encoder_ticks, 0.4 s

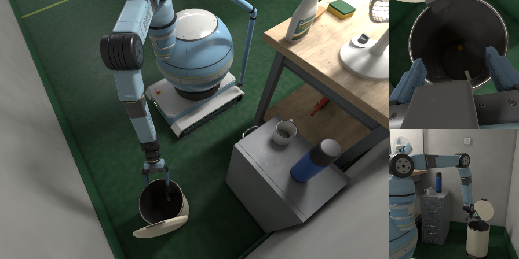R joints -52 81 0 89 -10 -31 2, 622 618 445, 34 58 -74, 86 -51 0, 94. Camera 571 1007 1494, -23 -44 -87, -82 57 -7
1462,2965,2052,3057,1938,1692,2075,94

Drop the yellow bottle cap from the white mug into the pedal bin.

1466,2886,2051,3173,1940,1656,2067,94
